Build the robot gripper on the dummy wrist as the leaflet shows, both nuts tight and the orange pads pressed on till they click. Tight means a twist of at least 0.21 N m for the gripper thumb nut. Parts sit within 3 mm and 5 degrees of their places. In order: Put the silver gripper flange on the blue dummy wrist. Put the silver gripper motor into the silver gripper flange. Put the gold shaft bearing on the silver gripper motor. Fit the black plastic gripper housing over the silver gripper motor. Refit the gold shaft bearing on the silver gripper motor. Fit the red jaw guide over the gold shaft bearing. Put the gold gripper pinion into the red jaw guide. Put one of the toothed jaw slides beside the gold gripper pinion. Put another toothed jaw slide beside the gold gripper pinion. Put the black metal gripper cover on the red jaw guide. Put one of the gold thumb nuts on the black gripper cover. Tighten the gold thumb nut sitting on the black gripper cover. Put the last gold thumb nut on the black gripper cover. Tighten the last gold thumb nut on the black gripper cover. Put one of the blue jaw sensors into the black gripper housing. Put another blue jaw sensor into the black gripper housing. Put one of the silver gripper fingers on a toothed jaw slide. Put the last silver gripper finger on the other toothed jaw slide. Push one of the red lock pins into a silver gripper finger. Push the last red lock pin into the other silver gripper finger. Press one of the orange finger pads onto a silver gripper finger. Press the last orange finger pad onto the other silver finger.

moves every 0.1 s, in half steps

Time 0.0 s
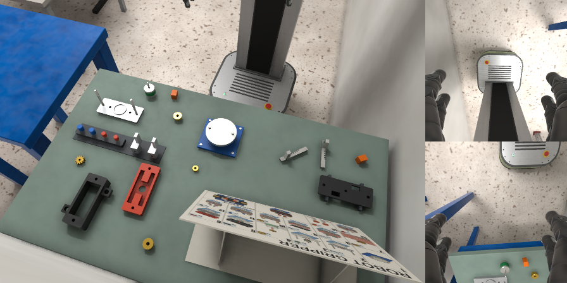C561 R461653473500600500594500465126t518426647i518574647m482574647r482426647e501617534 L538642460500600500406500535126t518574647i518426647m482426647r482574647e596607502

R502498501 L502500501
R502504501 L502504501
R502518501e500518500 L502518501e500518500
R502528501e500530500 L500528503e500530500
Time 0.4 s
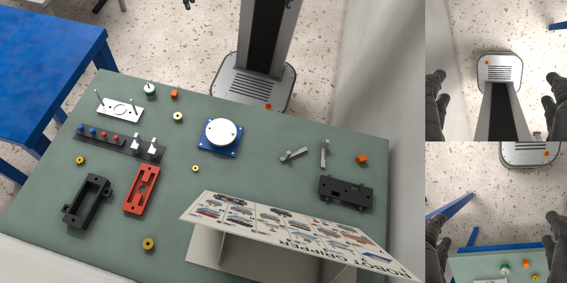C561 R461656473500600500594500465126t518426647i518574647m482574647r482426647e501618534 L538645460500600500406500535126t518574647i518426647m482426647r482574647e596609502

R502528501e500532500 L500528503e500530500
R502516501e500520500 L502516501e500518500
Re500508500
hold
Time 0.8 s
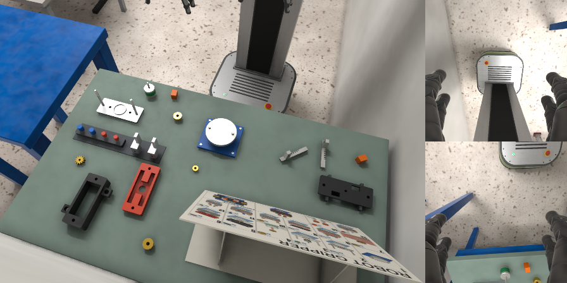C561 R461659473500600500594500465126t518426647i518574647m482574647r482426647e501623533 L538648460500600500406500535126t518574647i518426647m482426647r482574647e596613502

L502500501
R499500502
Lt500499500i500501500m500501500r500499500
L501502488500494500500t500494500i500506500m500506500r500494500
L505504468500486500500t500488500i500512500m500512500r500488500
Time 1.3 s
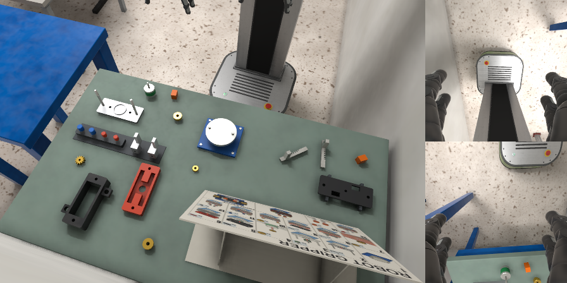C561 R461659473500600500594500465126t518426647i518574647m482574647r482426647e501623533 L538649459500600500406500533126t518572647i518428647m482428647r482572647e596614502

L510506442500474500500t500488500i500512500m500512500r500488500
L514510417500462500500t500491500i500511500m500511500r500489500e472506471
L522514398497454500500t500494500i500511500m500511500r500489500e470502461
L532514388497450500500t500495500i500511500m500511500r500489500e471498452
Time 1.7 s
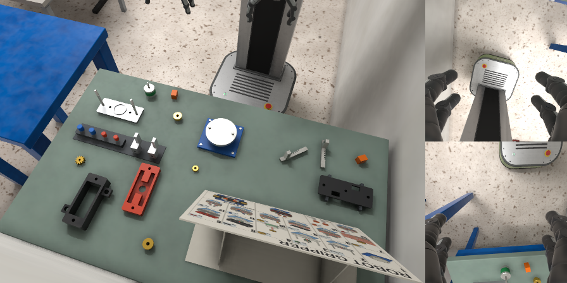C561 R461659473500600500594500465126t518426647i518574647m482574647r482426647e501623533 L542651442500600501400500507100t518559647i518443647m482443647r482557647e590614495

L549514391497446500500t500495500i500511500m500511500r500489500e483500454
L571516403497444500500t500494500i500511500m500511500r500489500e495500464
R503498502 L590516423497440500500t500492500i500511500m500511500r500489500e508506476
L605518440497438500500t500492500i500511500m500511500r500489500
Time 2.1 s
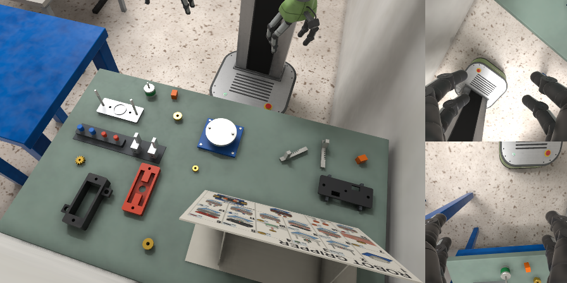C561 R461659473500600500594500465126t518426647i518574647m482574647r482426647e501623533 L556655420500600501406500465080t518552647i518456647m482456647r482544647e588614487

L612520453498434499500t500491500i500511500m500511500r500489500
L616520461497430498500t500491500i500505500m500505500r500495500
L611520465497428498500t500491500i500505500m500505500r500495500
L600520469498430499500t500490500
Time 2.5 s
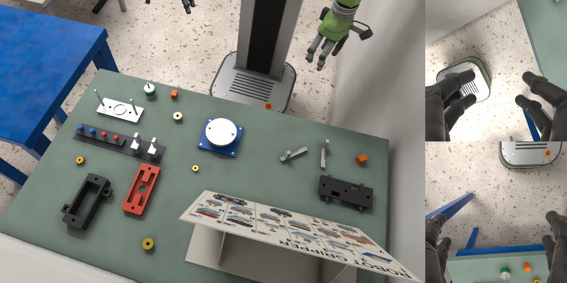C561 R461659473500600500594500465126t518426647i518574647m482574647r482426647e501623533 L581659411499600500436500423060t518540647i518465647m482465647r482536647e593618484

L581516474498442499500t500497499i500507499m500507499r500493499
L558512481500460497500t500490498i500518496m500518496r500482496
L531506489500478497500t500498500i500502500m500502500r500498500
Li500495501m500495501r500505501
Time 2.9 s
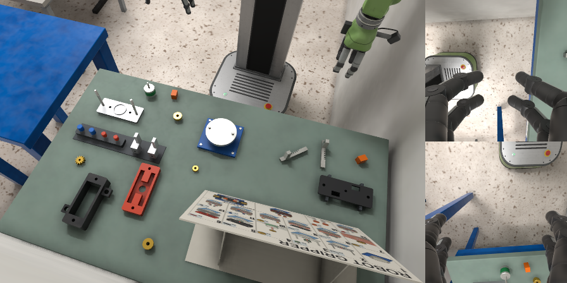C561 R461659473500600500594500465126t518426647i518574647m482574647r482426647e501623533 L594662406500600500464500407038t518531646i518477645m482477645r482523645e595620480

L503498502498498499500t500502501
L500498503
Li500498500m500498500r500502500
B503499500
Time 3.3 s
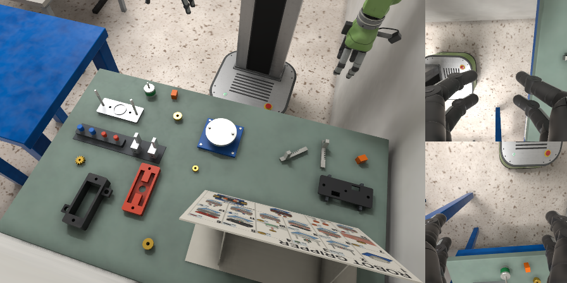C561 R461659473500600500594500465126t518426647i518574647m482574647r482426647e501623533 L594662406500600500465500406050t518533647i518467647m482467647r482533647e595621481

B509496501
B518493502
B528489504
B536486505
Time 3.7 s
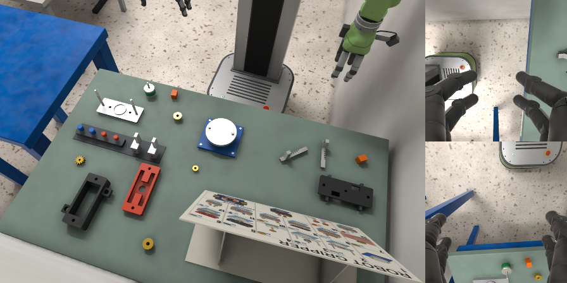C561 R457658468500600500594500466126t518426647i518574647m482574647r482426647e496623527 L591662402500600499466499406050t518533647i518467647m482467647r482533647e590621475

B543483505
B548481505
B552479506
B554478507
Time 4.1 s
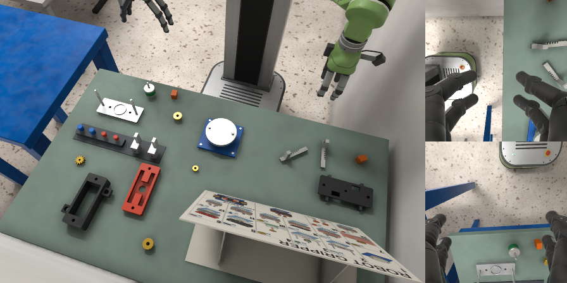C561 R443659448500600500594500467126t518426647i518574647m482574647r482426647e481623509 L577662385500600500467500406050t518533647i518467647m482467647r482533647e576621459

B554479507
B553479506
B551480506
B547482506
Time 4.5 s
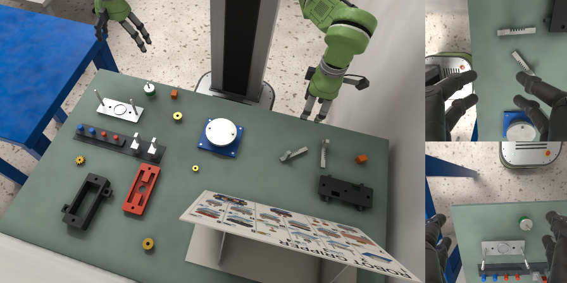C561 R427659427500600500595500469126t518426647i518574647m482574647r482426647e465623489 L563662366500600500469500405050t518533647i518467647m482467647r482533647e561621441

B541484505
B533486504
B525490503
B517494502
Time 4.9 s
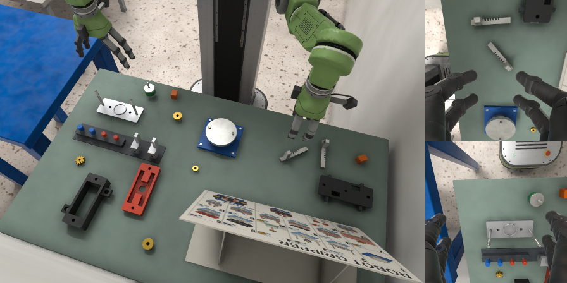C561 R417659413500600500596500470126t518426647i518574647m482574647r482426647e454623476 L554662354500600500470500404050t518533647i518467647m482467647r482533647e551621429

B508497501
hold
hold
hold
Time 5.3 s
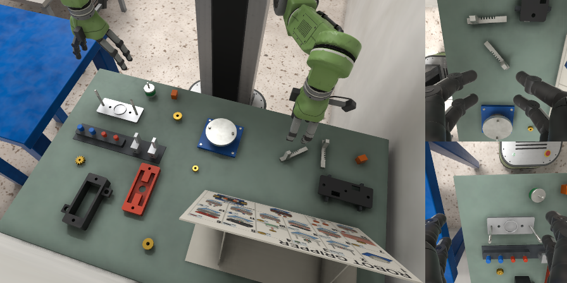C561 R417659412500600500596500471126t518426647i518574647m482574647r482426647e453623474 L554662353500600500471500404050t518533647i518467647m482467647r482533647e550621427

hold
hold
R492504478500490500500t500504500i500496500m500496500r500504500
R485506458500474500500t500510500i500490500m500490500r500510500e481492465
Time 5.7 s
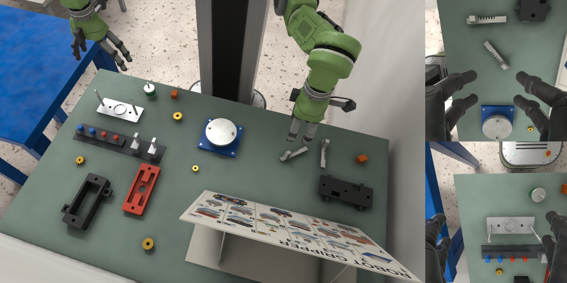C561 R416660409500600500596500474126t518427647i518573647m482573647r482427647e452623472 L553662352500600500471500404050t518533647i518467647m482467647r482533647e550621427

R482512435500452500500t500512500i500488500m500488500r500512500
R481518420498434499500t500510500i500489500m500489500r500511500
R487524422497418500500t500507500i500489500m500489500r500511500
R494526432497408500500t500505500i500489500m500489500r500511500
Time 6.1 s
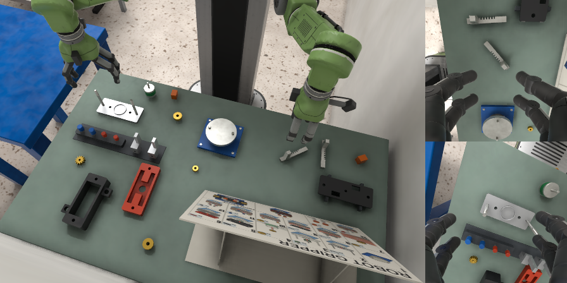C561 R413664393501600501598499521102t518440647i518559647m482559647r482441647e446621459 L553662352500600500471500404050t518533647i518467647m482467647r482533647e550620427

R502526458497404500500t500505500i500490500m500490500r500510500
R507526485497404500500t500506500i500496500m500496500r500504500
R512526504497408500500t500507500i500497500m500497500r500503500
R513522513497418500500t500502500i500491500m500491500r500509500
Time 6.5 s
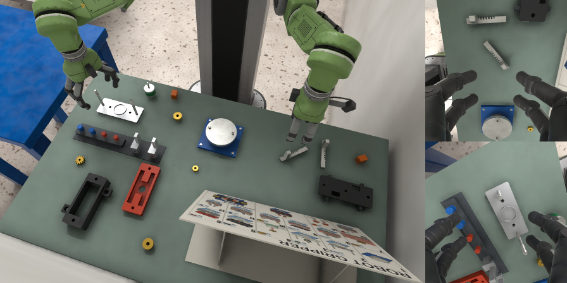C561 R414670388500600501559499580087t518447647i518550647m482550647r482450647e445621456 L553662352500600500471500404050t518533647i518467647m482467647r482533647e550620427

R511516511497440500500t500498500i500499500m500499500r500501500
R507512508499460502500t500502500
R502506504500480500500
R500502503
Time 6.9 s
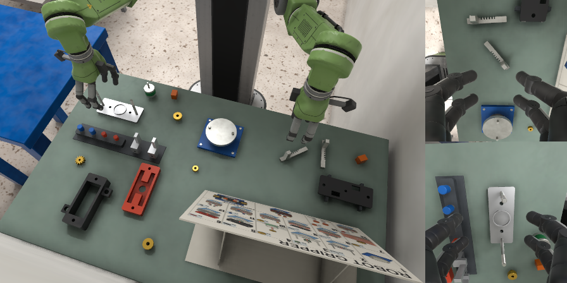C561 R415673389500600501529500596083t518449647i518548647m482548647r482452647e446621459 L553662352500600500471500404050t518533647i518467647m482467647r482533647e550620427

hold
hold
hold
hold
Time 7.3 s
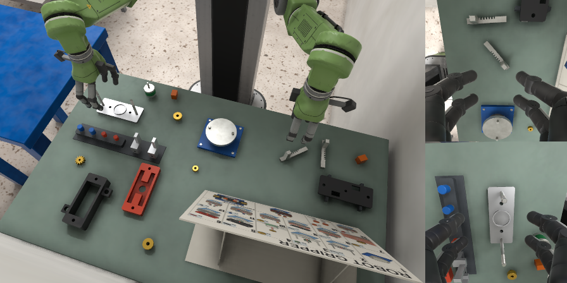C561 R415673389500600501530500595082t518451647i518549647m482549647r482451647e446621459 L553662353500600500471500404050t518533647i518467647m482467647r482533647e550620427

R500498503
R500498503
R500498503
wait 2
R505514504
R512534504
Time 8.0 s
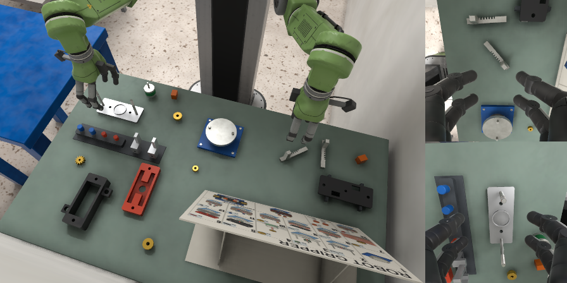C561 R416674390500600501530499595082t518451647i518549647m482549647r482451647e447622459 L553662352500600500471500404050t518533647i518467647m482467647r482533647e550620427

R519552505
R523562506497500500500
R525566507
R522564507
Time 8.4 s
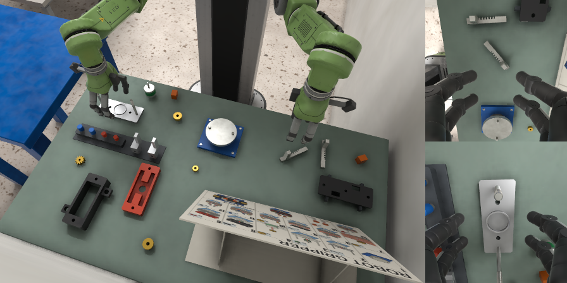C561 R420687390500600500530500595082t518451647i518549647m482549647r482451647e449627462 L553662352500600500471500404050t518533647i518467647m482467647r482533647e550620427

R512550504
R505534504t500502500i500498500m500498500r500502500
R503518502t500508500i500493500m500493500r500507500
R500508503t500511500i500489500m500489500r500511500
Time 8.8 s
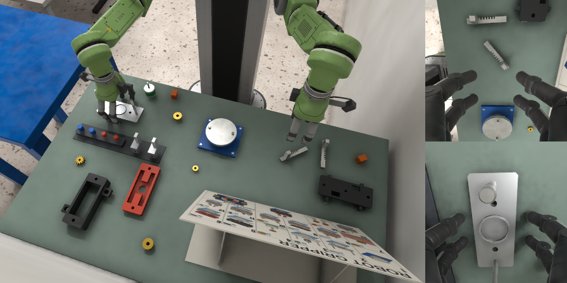C561 R422696391500600500530500595078t518453647i518547647m482547647r482453647e449630463 L553662352500600500471500404050t518533647i518467647m482467647r482533647e550620427

Rt500510500i500489500m500489500r500511500
Rt500507500i500489500m500489500r500511500
Ri500495500m500495500r500505500
Rt500500499i500495500m500495500r500500499
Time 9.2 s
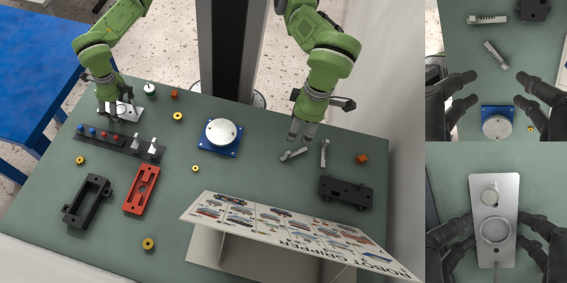C561 R422696391500600500530500595056t518463647i518535647m482535647r482463647e449630463 L553662352500600500471500404050t518533647i518467647m482467647r482533647e550620427

Rt500505499i500493499m500493499r500507499
Rt500515497i500479495m500479495r500521495
R502496501t500524494i500468490m500468490r500534490
R504478501t500524494i500468489m500468489r500535489
R512458497t500521495i500470491m500470491r500531491
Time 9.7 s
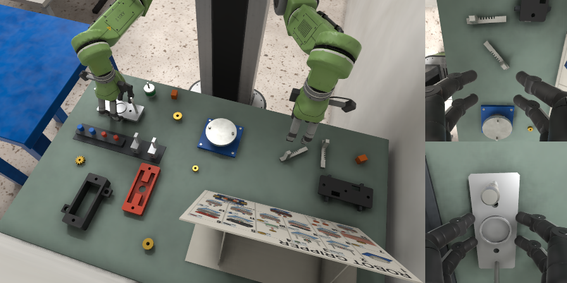C561 R423693391500600500530500595052t518466646i518533647m482533647r482466646e450629464 L553662352500600500471500404050t518533647i518467647m482467647r482533647e550620427

R544444486t500518496i500473492m500473492r500527493
R580438476t500516496i500476493m500476493r500525494
R603440469t500515497i500477494m500477494r500523495
R614448465t500514497i500478494m500478494r500522495
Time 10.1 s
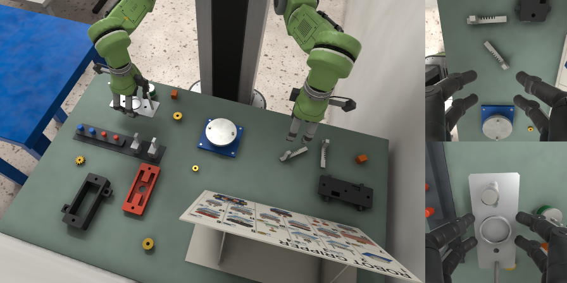C561 R441681385499600499530501595052t518465646i518533647m482533647r482465647e452627462 L553662353500600500471500404050t518533647i518467647m482467647r482533647e550620427

R619460464i500479495m500479495r500521495
R624474462
R625486460500498497500t500513497i500480495m500480495
R626494462
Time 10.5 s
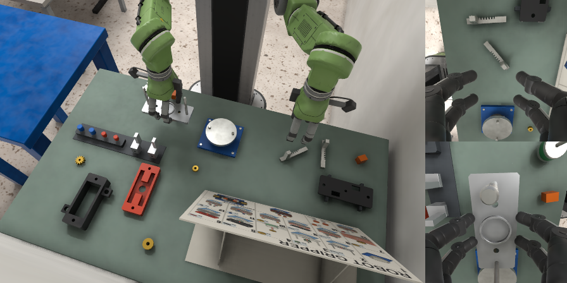C561 R468677377499600500529500596052t518465646i518533647m482533647r482465647e457625454 L553662352500600500471500404050t518533647i518467647m482467647r482533647e550620427

R625502463
R624506462
R618508465
R606510468498498499500
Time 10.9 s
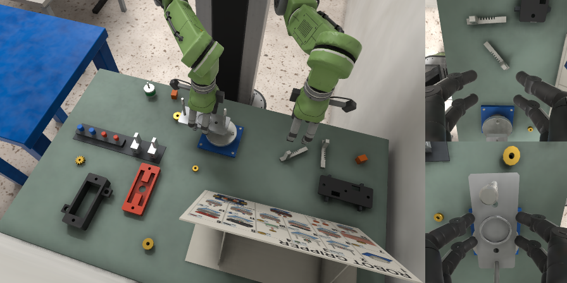C561 R494679369499600500529500596052t518465646i518533647m482534647r482465647e467623442 L554662352500600500471500404050t518533647i518467647m482467647r482533647e550620427

R578508477
R551502487
R525500494
hold
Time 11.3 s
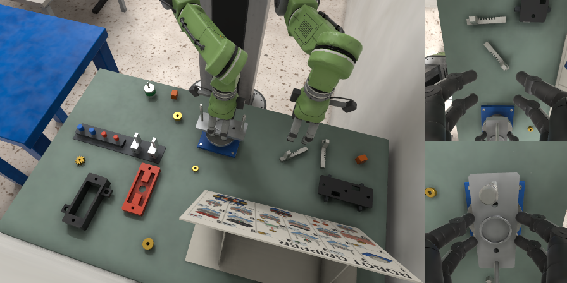C561 R504680366499600500528500596052t518465646i518533647m482533647r482465647e473621437 L554662352500600500471500404050t518533647i518467647m482467647r482533647e550620427

hold
hold
hold
hold
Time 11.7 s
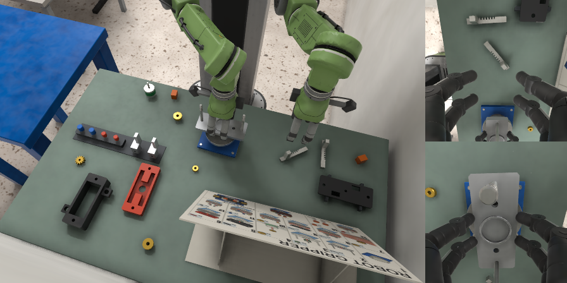C561 R504680366500600500528500596052t518465646i518533647m482533647r482465647e473621437 L554662352500600500471500404050t518533647i518467647m482467647r482533647e550620427

R499498502
R499504502
R499508502500502500500
R499508502
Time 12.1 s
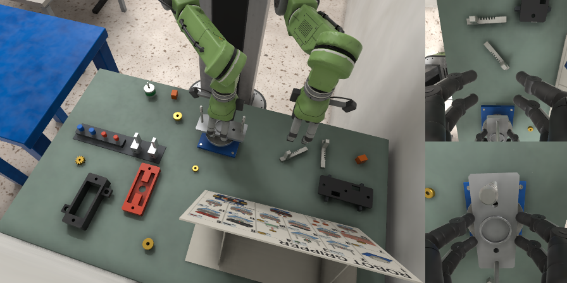C561 R504682366500600500529500596052t518465646i518533647m482533647r482465647e473621437 L554662352500600500471500404050t518533647i518467647m482467647r482533647e550620427

R499506502497502500500
R499506502
R499508502
R499508502
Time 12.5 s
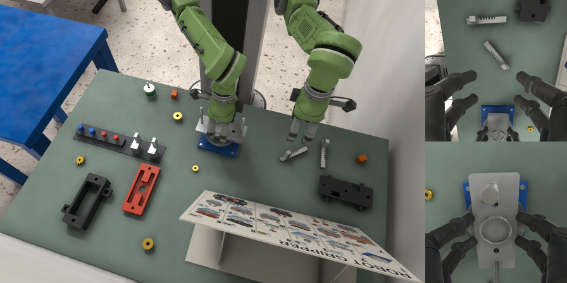C561 R504684365499600498530502595052t518465646i518534647m482534647r482465647e473622437 L553662353500600500471500404050t518533647i518467647m482467647r482533647e550620427

R500512503
R500510503
R499506502
R499496502
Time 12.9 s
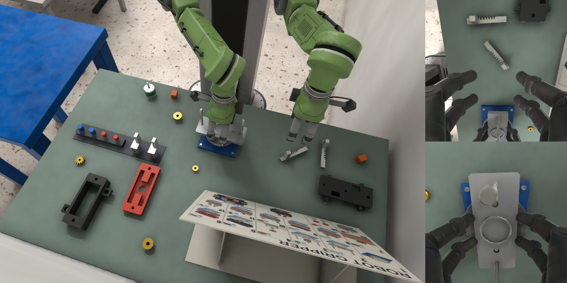C561 R504686366500600499530501596052t518465646i518534647m482534647r482465647e473622437 L553662353500600500471500404050t518533647i518467647m482467647r482533647e550620427

R500496503
hold
hold
hold
hold
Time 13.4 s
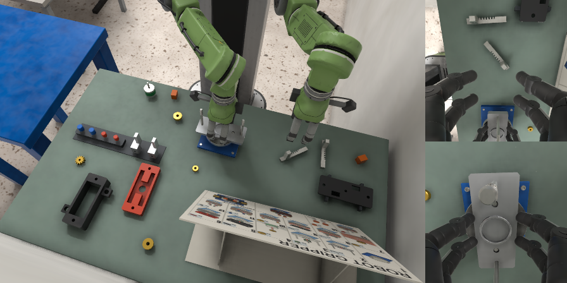C561 R504686366499600499530501596053t518465646i518534647m482534647r482465647e473623437 L553662352500600500471500404050t518533647i518467647m482467647r482533647e550620427

R500498503500500500500t500508499i500487498m500487498r500513498
R500496503t500501500i500498500m500498500r500502500
Rt500499500i500501500m500501500r500499500
R499494502t500499500i500501500m500502500r500499500
R492482507500504500500t500498500i500502500m500502500r500499500
R481472515500508500500t500498500i500502500m500502500r500498500
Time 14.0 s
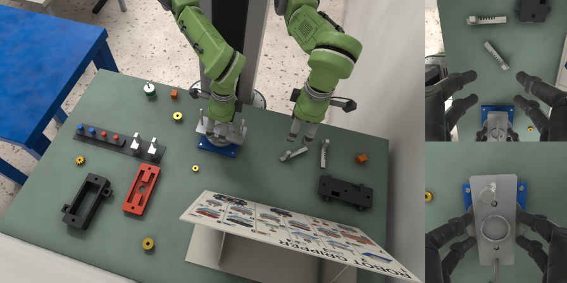C561 R503683366499600499532501595057t518463647i518536647m482536647r482463647e472622437 L554662352500600500471500404050t518533647i518467647m482467647r482533647e550620427

R456476534500518500500t500493500i500508500m500508500r500493500
R427484552500528500500t500493500i500509500m500509500r500492500
R407488564503534500500
R399490571503538500500
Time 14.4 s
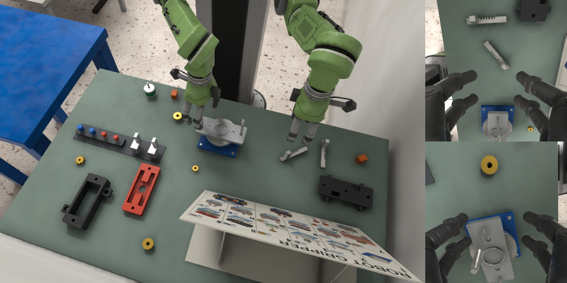C561 R484679379500600499554501584073t518456647i518544647m482545647r482456647e462627453 L553662352500600500471500404050t518533647i518467647m482467647r482533647e550620427

R399490571502540501500
R399490571502540501500t500503500i500497500m500497500r500503500
R401490572503540500500t500505500i500495500m500492500r500505500
R402490571504538501500t500505500m500490500
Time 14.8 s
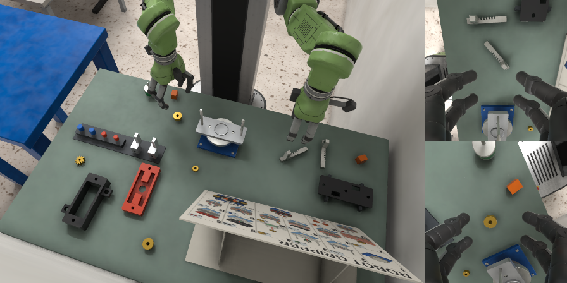C561 R465677392501600499575500567067t518459647i518542647m482541647r482458647e456629466 L553662352500600500471500404050t518533647i518467647m482467647r482533647e550620427

R408492566503536502500t500505500i500495500m500495500r500505500
R419492558502532501500t500505500i500495500m500496500r500505500
R438494543502524501500i500495500r500505500
R459498529503516502500t500505500i500493499m500491499r500507499
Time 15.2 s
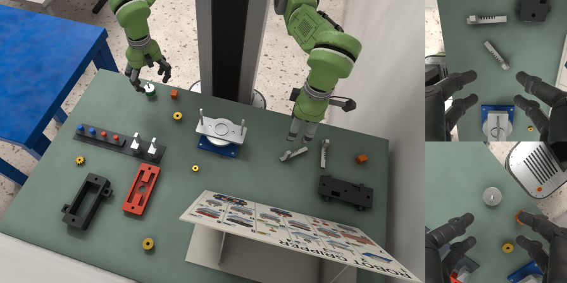C561 R449675403501600499587500550056t518464647i518536647m482536647r482464647e455628478 L553662353500600500471500404050t518533647i518467647m482467647r482533647e550620427

R481500515t500501500i500498500m500499500r500502500
R494500505502502501500
hold
Rm500502500
hold
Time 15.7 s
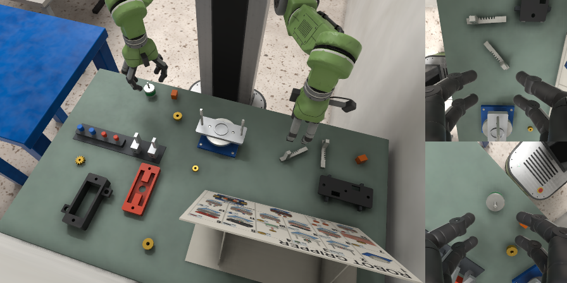C561 R447675404500600500588500548054t518465647i518535647m482535647r482465647e455628479 L553662352500600500471500404050t518533647i518467647m482467647r482533647e550620427

Rt500494501i500506501m500506501r500494501
Rt500484503i500519503m500518503r500481503
Rt500473503i500527502m500527502r500473502
Rt500468499i500533499m500533499r500467499
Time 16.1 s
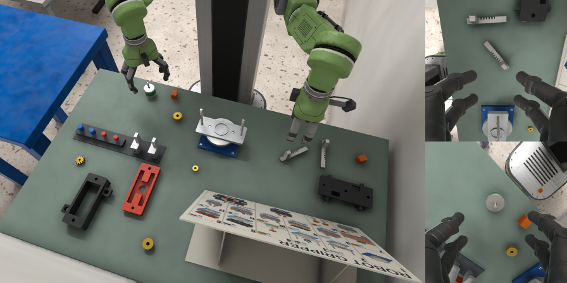C561 R447675404500600500588500548095t518444650i518555650m482555650r482445650e455628479 L553662352500600500471500404050t518533647i518467647m482467647r482533647e550620427

Rt500479498i500523497m500524497r500477497
Rt500487497
Rt500494498
Ri500502499r500498499
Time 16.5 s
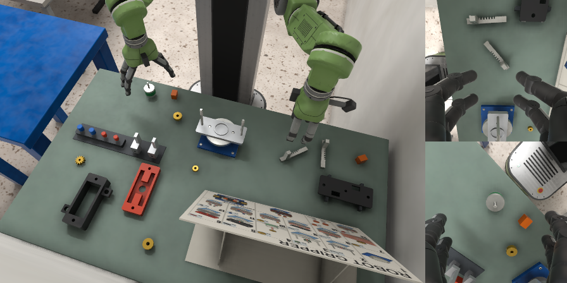C561 R447675404500600500588500548126t519426647i518573647m482574647r482427647e455628479 L553662352500600500471500404050t518533647i518467647m482467647r482533647e550620427

Rt500499499
R500500503t500507500i500497500m500497500r500503500
R500502503t500513500i500491500m500491500r500509500
R499506504t500513500i500488500m500489500r500512500
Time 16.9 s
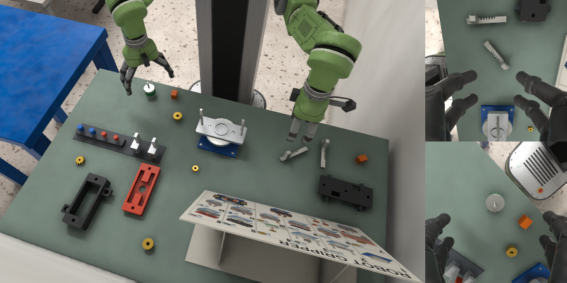C561 R447675404500600500588500548117t519435647i518567647m482568647r482433647e455628479 L553662352500600500471500404050t518533647i518467647m482467647r482533647e550620427

R499508504t500510500i500489500m500490500r500511500
R499508504t500506500i500489499m500490499r500511499
R499506504499500502500t500504500i500489500m500490500r500511500
R499506504t500504500i500489500m500490500r500511500
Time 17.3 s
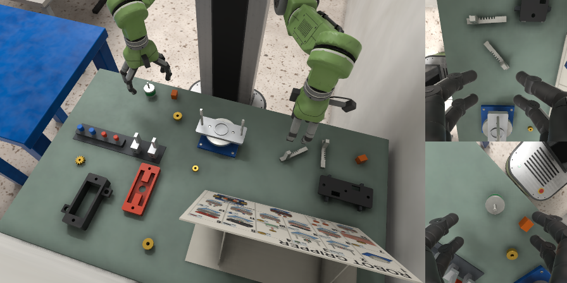C561 R447677405500600500588500548094t518443647i518554647m482555647r482446647e455629480 L553662352500600500471500404050t518533647i518467647m482467647r482533647e550620427

R499508504t500505500i500488500m500489500r500512500
R499508504t500507500i500488500m500489500r500512500
R500506503t500508500i500488500m500489500r500512500
R499504502t500509500i500490500m500489500r500510500
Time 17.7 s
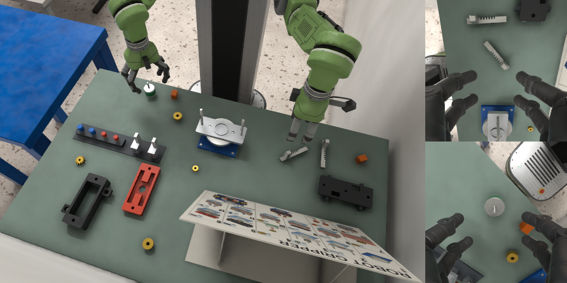C561 R447679405500600500588500548073t518451647i518540647m482543647r482460647e455630481 L553662352500600500471500404050t518533647i518467647m482467647r482533647e550620427

Rt500509500i500495500m500495500r500505500
R500500503t500509500i500496500m500495500r500504500
R500500503t500508500i500498500m500496500r500502500
Rt500505500
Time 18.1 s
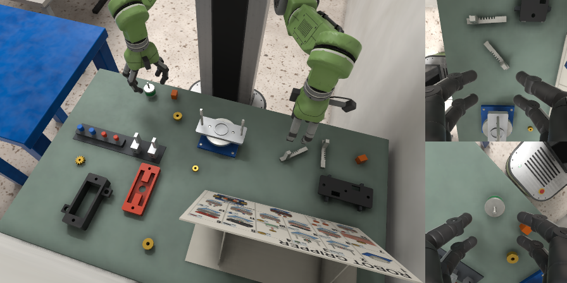C561 R447679405500600500588500548057t518462647i518535647m482536647r482465647e455630481 L553662352500600500471500404050t518533647i518467647m482467647r482533647e550620427

Rt500501500i500498500m500499500r500502500
Rt500504499i500493499m500493499r500507499
R499510502t500502500i500500499m500500499r500500499
R499524502i500501500r500499500
R502538501m500503500
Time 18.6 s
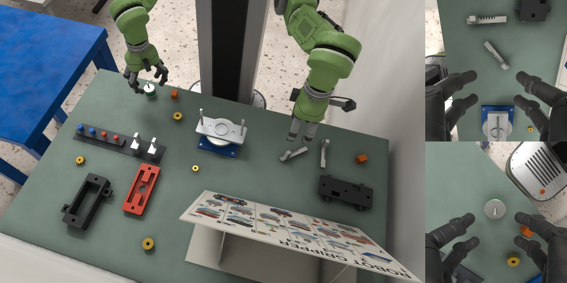C561 R447682405500600500588500548052t518465647i518533646m482534646r482467646e455631481 L553662352500600500471500404050t518533647i518467647m482467647r482533647e550620427

R500546500
R499544502i500501500r500499500
R500534503t500501500i500499500r500501500
R500522503t500506500i500494500m500494500r500506500
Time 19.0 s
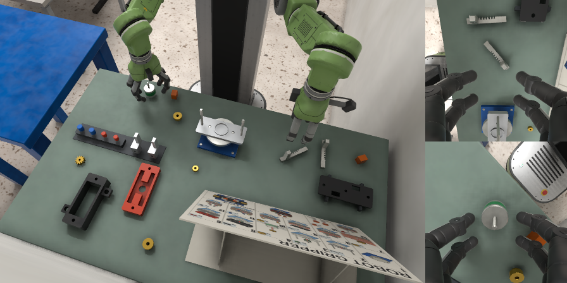C561 R447691405500600500588500548053t518465647i518535647m482535646r482465647e455633481 L553662352500600500471500404050t518533647i518467647m482467647r482533647e550620427

R499510502t500512500i500488500m500489500r500512500
Rt500512500i500488500m500488500r500512500
Rt500511500i500489500m500488500r500511500
Rt500503499i500496499m500496499r500504499
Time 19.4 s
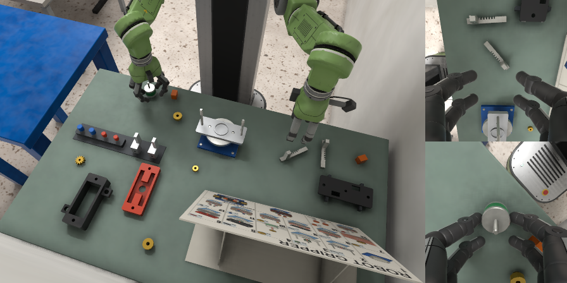C561 R447693405500600500588500548033t518476647i518525647m482524646r482477647e455633482 L553662352500600500471500404050t518533647i518467647m482467647r482533647e550620427

Rt500511495i500483493m500486494r500515494
R500500503t500519491i500472487m500477489r500524488
Ri500474488m500480491r500521490
Rt500522492i500471488m500484494r500516493
